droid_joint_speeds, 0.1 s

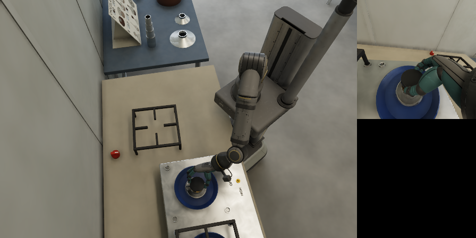R joints -22 31 15 104 103 -47 -19, 544 196 168, 45 27 -85, 51 -86 0, 52, tips 13 8 105, 18 73 105, 3 73 105. Torso joints 580. Base. Camera 765 376 1181, -30 -39 -87, -78 63 -2

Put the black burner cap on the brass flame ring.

[-0.02, 0.02, -0.05, 0.06, -0.14, 0.04, 0.17, 0.54, 0.000, 0.000, 0.000, 0.000, 0.000, 0.000, 0.000, 0.000, 0.000, 0.000, 0.000, 0.000, 0.00]
